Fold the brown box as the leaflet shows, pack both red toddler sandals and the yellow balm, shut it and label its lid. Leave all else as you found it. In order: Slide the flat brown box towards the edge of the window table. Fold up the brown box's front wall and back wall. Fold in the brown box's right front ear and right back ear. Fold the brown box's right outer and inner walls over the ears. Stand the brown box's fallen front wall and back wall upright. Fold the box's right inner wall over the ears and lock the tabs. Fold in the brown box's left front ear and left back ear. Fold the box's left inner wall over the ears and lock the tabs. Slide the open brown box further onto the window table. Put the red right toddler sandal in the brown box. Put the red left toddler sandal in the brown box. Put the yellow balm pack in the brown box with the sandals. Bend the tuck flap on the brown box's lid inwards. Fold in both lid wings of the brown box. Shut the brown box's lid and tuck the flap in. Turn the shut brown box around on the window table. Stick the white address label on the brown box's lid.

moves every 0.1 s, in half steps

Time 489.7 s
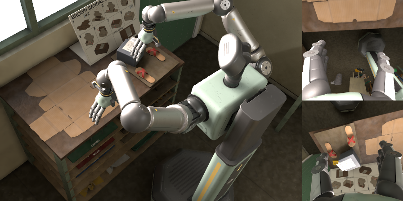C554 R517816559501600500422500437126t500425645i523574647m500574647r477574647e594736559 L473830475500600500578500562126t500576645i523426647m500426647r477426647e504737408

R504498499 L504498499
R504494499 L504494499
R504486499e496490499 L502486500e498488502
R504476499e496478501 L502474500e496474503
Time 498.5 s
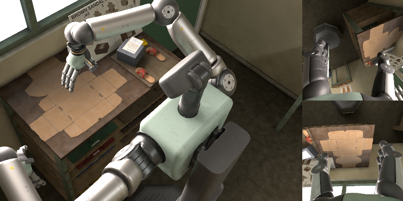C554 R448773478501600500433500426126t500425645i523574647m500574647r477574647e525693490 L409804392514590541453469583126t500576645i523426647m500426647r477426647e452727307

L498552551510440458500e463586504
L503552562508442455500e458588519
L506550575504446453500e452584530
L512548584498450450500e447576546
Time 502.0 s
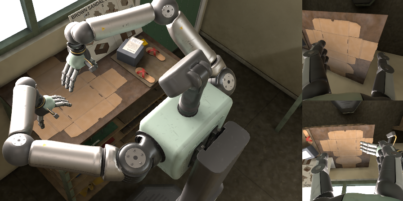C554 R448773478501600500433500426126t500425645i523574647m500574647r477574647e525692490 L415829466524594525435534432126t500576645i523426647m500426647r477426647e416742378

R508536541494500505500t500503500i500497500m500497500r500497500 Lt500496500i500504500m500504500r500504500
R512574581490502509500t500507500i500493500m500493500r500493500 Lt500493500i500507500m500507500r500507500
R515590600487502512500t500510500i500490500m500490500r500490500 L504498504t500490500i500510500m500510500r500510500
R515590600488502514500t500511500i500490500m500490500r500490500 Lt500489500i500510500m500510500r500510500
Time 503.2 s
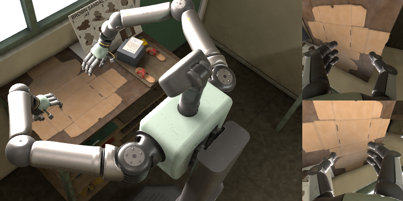C554 R454828536465590476442459430079t500449645i523545647m500545647r477545647e549730539 L406837477525588540435546440079t500551645i523455647m500455647r477455647e416749380

R514586593494496532500t500501500 L452550557530504500500t500499500i500502500m500502500r500502500
R513586591493496534500t500509500i500493499m500493499r500493499 L451550556530502500500t500492500i500507499m500507499r500507499
R513588591493496534500t500501500i500499500m500499500r500499500 L451550556531502499500t500500499i500501500m500501500r500501500
R512580584494498532500t500504500i500501500m500501500r500501500 L455546552528502498500t500496500
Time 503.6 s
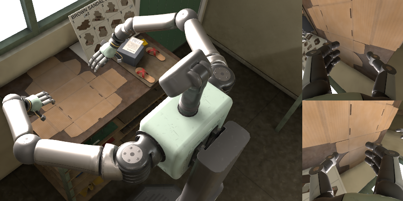C554 R455845553448580470454444431069t500454645i523540646m500540646r477540646e557750545 L396847489527579555434557451069t500546645i523459646m500459646r477459646e417761388

R510550553498498521500 L473530533518500499500
R505514514 L492508510507500502500t500498500
R499494496 L502496496
hold
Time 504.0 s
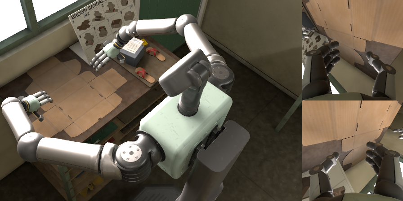C554 R456851560441574469460440431070t500455645i523543647m500543647r477543647e559758545 L393851493527574561433560456069t500545645i523458647m500458647r477458647e418765392

hold
hold
L501500501
L500500500
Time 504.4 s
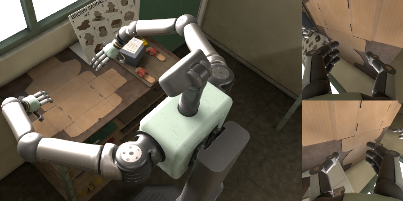C554 R456851561441574469460440431070t500455645i523543647m500543647r477543647e558758545 L392851493527575561434560456069t500545645i523458647m500458647r477458647e419766392

R503496497
hold
hold
hold
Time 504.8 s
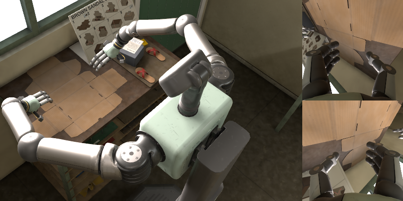C554 R456851560441574469460440431070t500455645i523543647m500543647r477543647e559758545 L392851493527575561434560456069t500545645i523458647m500458647r477458647e419766392

R493532507500502500500 L485536511
R484566515500504500500 L472570520501502499500e538548598
R490564509 L482566513500504500500e539544581
R501536499 L497534500e520526531
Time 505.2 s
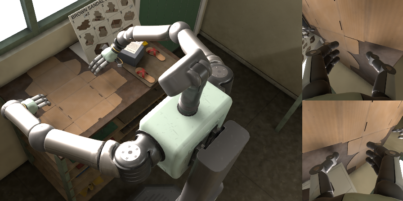C554 R453863563440574470459439432070t500455645i523543647m500543647r477543647e552766542 L388863496529574560433561457069t500545645i523458647m500458647r477458647e424772405

R518514484 L515516484
R527506473 L524502473
R531504469t500497500 L533500465500498500500
R536504465 L539500459t500502500
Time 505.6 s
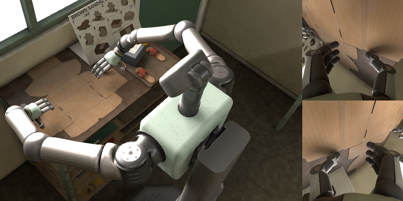C554 R458863559440574471459440431067t500458645i523543647m500543647r477543647e558766543 L392864491528574561433560457068t500543645i523458647m500458647r477458647e421772396

R539504459497498500500t500496500 L544500457500498497500
R542504457497496500500t500495500 L547500454500496497500
R543504458 L546500453
R543504458499498499500t500494500 L545500454500498500500t500503500
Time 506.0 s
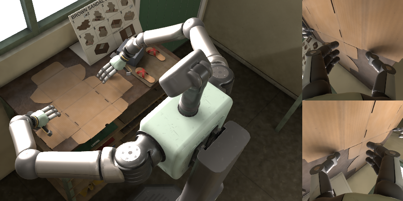C554 R466863550440574469461440431067t500458645i523543647m500543647r477543647e567763546 L403864481527574561434560455068t500543645i523458647m500458647r477458647e418771379

R542504457499496499500t500493500 L544500457500498500500e498494448
R542506457 L546502455500498500500e500492449
R543506458 L545502454499498499500
R544506457497498497500t500493500 L545502454500496497500
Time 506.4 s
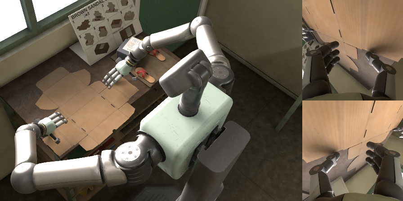C554 R474863541441574469462440430069t500457645i523543647m500543647r477543647e576761547 L412864472525575562435560454068t500544645i523458647m500458647r477458647e418770366

R544506457496496498500 L545502454t500503501
R543508458496496498500 L545502454499498499500
R530508470 L530502470
R518508484e510514499 L513504488t500504500
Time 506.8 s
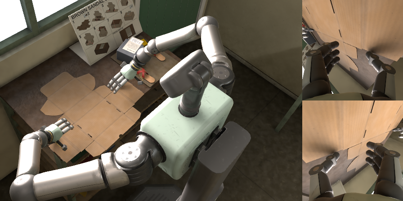C554 R480863535441574467463440429069t500456645i523543647m500543647r477543647e582761548 L419864464524575562436560453069t500544645i523458647m500458647r477458647e419769356

Rt500493500e501510499 L503504497
hold
Rt500492501
R506508495499500499500
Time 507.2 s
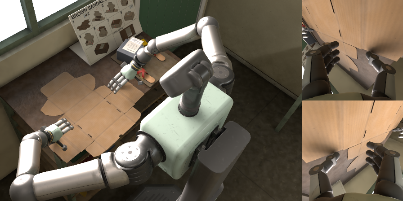C554 R480863535441574467464440429069t500456645i523543647m500543647r477543647e583761548 L420864464524575562436560453068t500544645i523458647m500458647r477458647e419769356

hold
R506506495t500496501i500499500m500499500r500499500 L503500500t500505500i500499500m500499500r500499500
R503482503t500503500i500495500m500495500r500495500 L498464513t500509500i500495500m500495500r500495500
R501454510t500504500i500498500m500498500r500498500 L490418528501500499500t500514499i500492500m500492500r500492500
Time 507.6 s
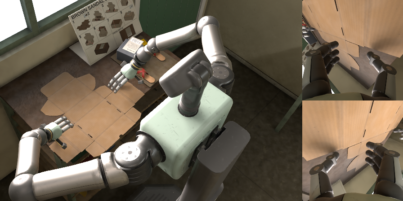C554 R480860536442575467463440429067t500456645i523541647m500541647r477541647e583760548 L419859466524574562436561453076t500549645i523455647m500455647r477455647e419768356

R498456472506504495500t500514499i500494500m500494500r500494500 L473426533510494491500i500489500m500489500r500489500
R504484415516508488500t500523496i500489499m500489499r500489499 L455470525521486478500t500509500i500488500m500488500r500488500
R504504380523512484500t500501500i500498500m500498500r500498500 L443500517528484472500
R503508376525512483500e443494500 L436504515531482472500
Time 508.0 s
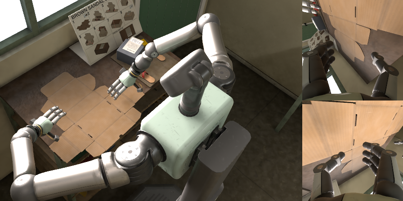C554 R481858518448583481453453425048t500469644i523534646m500534646r477534646e583757548 L409852472528559575451577458098t500559645i523443647m500443647r477443647e419770356

R504508377524512481500e414494495 L435504518531482472500e506548522
R506508379522512483500e387500486 L440504520531482472500
R505508381523510484500t500497500e360500474 L444504521530482473500
R507510383525510483500 L445506520528482472500
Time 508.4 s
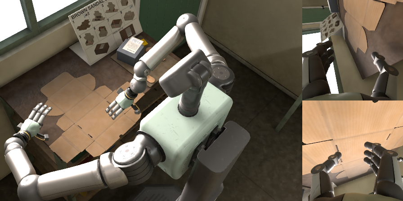C554 R482860492458591500442473423059t500461645i523538647m500538647r477538647e559757545 L395852477528534590475593472100t500560645i523442647m500442647r477442647e422781361

R507510386522512483500e332532426 L445504517528482474500
R505510393521512484500e348556408 L450504516527484476500
R504514418517508489500e386558414 L465504515519488480500
R503524465509504495500e450540451 L492506515508492490500
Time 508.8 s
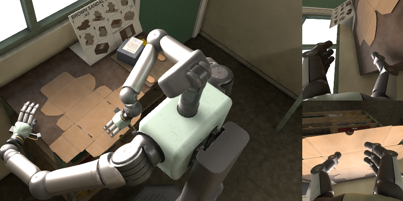C554 R483863472467593515436489424060t500461645i523538647m500538647r477538647e528766528 L385854480523515596493599486100t500560645i523442647m500442647r477442647e427795371

R507532493e492530483 L509504516499496496500
R507534502 L513500518
R506536500500500500500 L512504516496500498500
R501536499 L509506513494500497500
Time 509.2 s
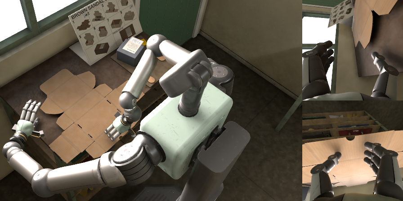C554 R483871472468593515435490425059t500461645i523538647m500538647r477538647e527772525 L387855484522517596495599484100t500560645i523442647m500442647r477442647e428796373

R501528499 L517504522
R504512499 L534500537
L547498549
Rt500499500 L551496553
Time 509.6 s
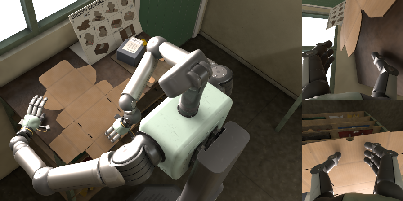C554 R483873472468593515435490425059t500461645i523538647m500538647r477538647e527774525 L393856491522517596496598483100t500560645i523442647m500442647r477442647e428797376

L549496553
L544498552500498500500
L547498552
L547498552
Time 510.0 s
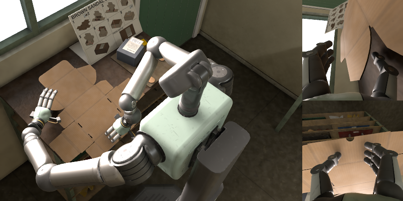C554 R484873472468594515435490425059t500461645i523538647m500538647r477538647e528774525 L404856504521517596496599483100t500560645i523442647m500442647r477442647e430799380

L538496539
L519498518
hold
hold
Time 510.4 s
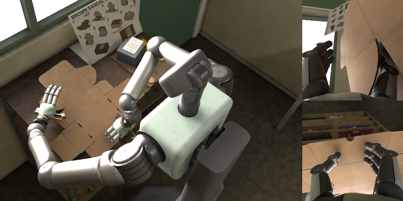C554 R484873472468593515435490425060t500461645i523538647m500538647r477538647e527774525 L407856508521517596496598483100t500560645i523442647m500442647r477442647e431800382

hold
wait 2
Rt500499501 L504496499
hold
hold
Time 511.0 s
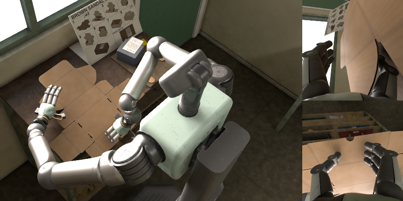C554 R484873472468593515435490425060t500460645i523538647m500538647r477538647e527774525 L407856508521517596496598483100t500560645i523442647m500442647r477442647e431800382

hold
R501486501t500499500
R501470501
R503464500
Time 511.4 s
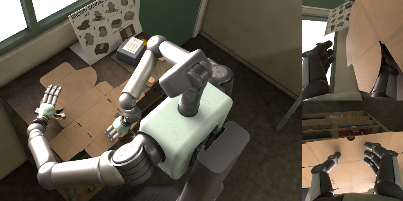C554 R483870472468593515435490425060t500460645i523538647m500538647r477538647e527773526 L407856508521517596496598483100t500560645i523442647m500442647r477442647e431800382

R499466501500498503500
R479474519505490514500t500500499
R460484536510480529500e546488539
R456490543510476534500t500501500e564484550
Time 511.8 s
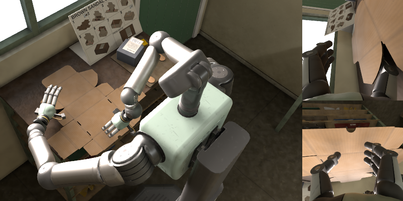C554 R478865476457589516442486419060t500460645i523538647m500538647r477538647e532769530 L407856508521517596497599483100t500560645i523442647m500442647r477442647e431800382

R458490543510478534500e574490549
R458490541511480533500e572498543
R461490538510480532500e564498534
R464492535507482529500e551504524
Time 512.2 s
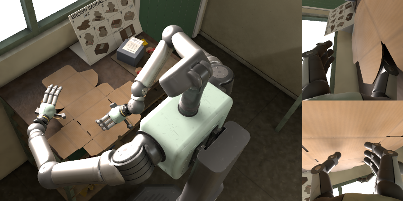C554 R468863485435575514459481411060t500460645i523538647m500538647r477538647e546768539 L408856508521517596496598483100t500560645i523442647m500442647r477442647e431800382

R476504524505488517500e536522510
R488520514e527536503
R494526505e521542497
R497524503500500503500e517538495 Lt500499500
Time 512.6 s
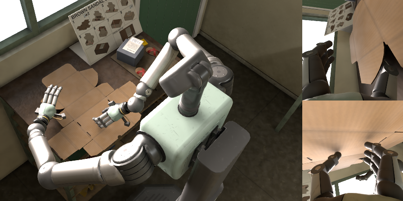C554 R464866489429570512465480408059t500461645i523538647m500538647r477538647e552774540 L408856508521517596496598483100t500560645i523442647m500442647r477442647e431800382

R499516501t500499500e510524496
hold
Rt500498500 Lt500499500
hold
R500512500t500497500
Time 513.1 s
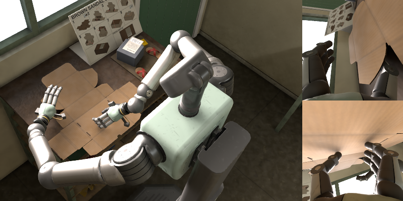C554 R464867489428569512465480408058t500462644i523538646m500538647r477538647e554777540 L408856508521517596496599483100t500560645i523442647m500442647r477442647e431800382

R500516500
Ri500500501
R501518499t500496501 Lt500499500
hold
hold
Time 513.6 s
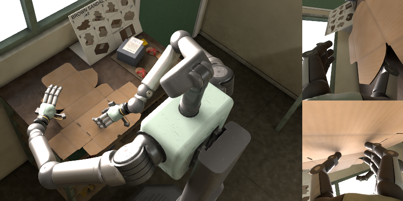C554 R464867489428568512466480408059t500461644i523538646m500538647r477538647e554777540 L408855508522517596496599483100t500560645i523442647m500442647r477442647e431800383

L511484498511510506500
R501520501 L520470495521520514500
Rt500496502 L521464497525524515500t500498500
L523462495525526515500
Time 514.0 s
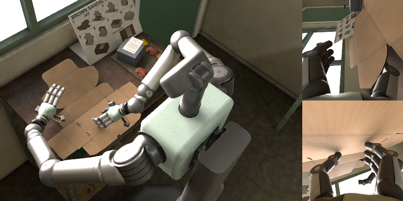C554 R464867489428568513465480408059t500461644i523538646m500538647r477538647e554777540 L411850507534506594486599499101t500561644i523442647m500442647r477442647e431800385

R501520499t500495502i500500502 L528464483527526518500
L533466470527528521500t500496501
L536470462526528522500
Rt500495501i500501501 L536472459527528524500
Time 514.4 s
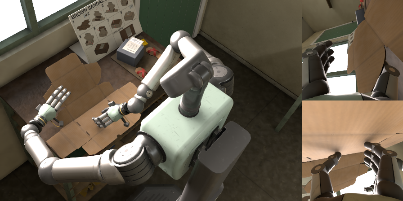C554 R463867489428568513465480409059t500461645i523537647m500538647r477538647e554777540 L419843500553495585472593523100t500560644i523442647m500442647r477442647e430799386

L539476459526518522500
R504520499 L539482462523506522500
Ri500502500 L541484459523502522500t500497502
L539486462522500521500
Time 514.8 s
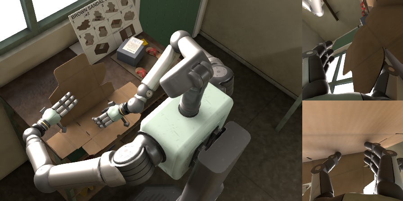C554 R463867489428568513465480409059t500461645i523537647m500538647r477538647e554777540 L426839493558491581459583539099t500559645i523442647m500442647r477442647e428797378

L540492464522500521500
Rt500494500i500502500 L540496464522502521500
L540496464522502521500e497492476
L540498464522500521500t500498500e497492479
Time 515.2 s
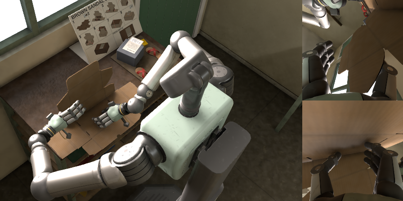C554 R463867489428568513465480409059t500461645i523537646m500538647r477538647e554777539 L435838483560487579445565553099t500559646i523442647m500442647r477442647e427795370

Ri500503501 L538502465522500521500
L538508465523500522500
L540512466523500522500t500498500
Rt500494501 L541516465523500522500t500499500
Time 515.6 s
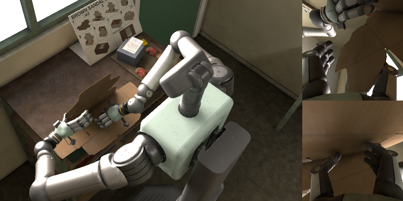C554 R463867489428568513465480409059t500461645i523537646m500538647r477538647e554777540 L443840475562484576435545562099t500559645i523442647m500442647r477442647e427795365

L546524458527502527500t500499500
L544530460527502530500t500499500
L519510488509500510500
L488484519489500488500t500498500
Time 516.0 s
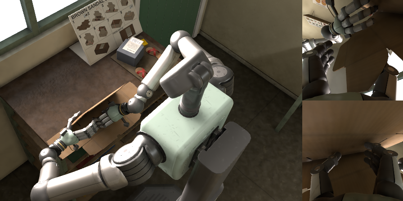C554 R463867489428568513465480408060t500461645i523537646m500538647r477538647e554777540 L449843470565483574431529566099t500560645i523442647m500442647r477442647e428796363

Rt500493501i500504501 L472472534478500479500
L467472538477500478500
R503520500 L464478541476500476500
L461484544474502475500
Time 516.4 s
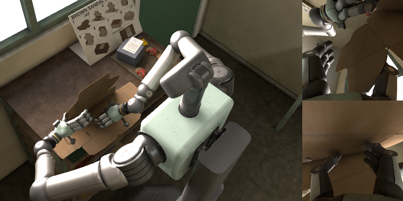C554 R463867489428568513465480408059t500461645i523537646m500538647r477538647e554777539 L441839478562485577438551560098t500559645i523442647m500442647r477442647e427795365

Ri500505501 L458488543473500473500
L456490540474500475500
L445498526476500476500t500500499
L436504510477498478500t500501500
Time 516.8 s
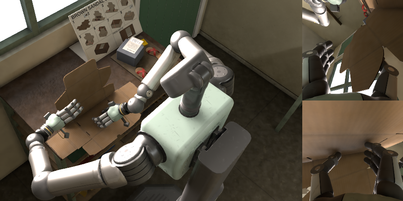C554 R463867489428568513465480408059t500461645i523538646m500538647r477538647e554777539 L430838485560488579451572548098t500558645i523442647m500442647r477442647e428796371

L431508501477498478500
R503520497t500492501 L429508497478500476500t500501500
L427506480484500482500
L427506461488500490500
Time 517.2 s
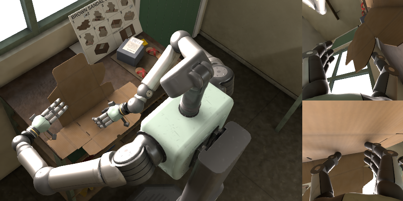C554 R463867489428568513465480408059t500461645i523538646m500538647r477538647e554777539 L414840482558491581462585537099t500560645i523442647m500442647r477442647e428797376

Ri500505501 L422504450490500492500
Rt500492501 L427504453492500491500
Rt500492501 L457502471
L488500492
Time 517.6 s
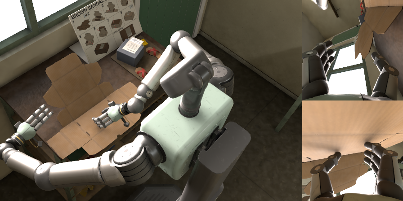C554 R463867489428568513465480408059t500461645i523537646m500538647r477538647e554777539 L401840473558492581467588533099t500559645i523442647m500442647r477442647e429797380

hold
Ri500506501
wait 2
L501500501
L500500503
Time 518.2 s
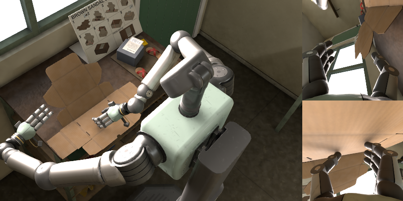C554 R463867489428568513465480408059t500461645i523537646m500538647r477538647e554777539 L401840474558492581466588533099t500559645i523442647m500442647r477442647e429797381

hold
Ri500507501 L500500500
hold
hold
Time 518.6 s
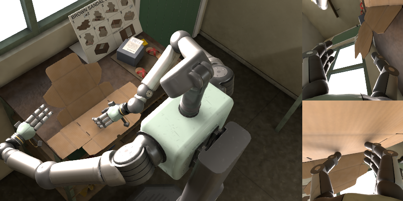C554 R463867489428568513465480408059t500461645i523538646m500538647r477538647e554777539 L401841474558492581466588533099t500559645i523442647m500442647r477442647e429797381

R503518500497500497500 L515496478491498505500t500496501i500502500m500502500r500502500
R503514500497502497500 L530494456484494509500t500493501i500506500m500506500r500506500
R503510500i500502500 L537492442485494511500t500489501i500509500m500509500r500509500
R503506503497502500500i500499500 L541492441484494512500t500490500i500511500m500511500r500511500
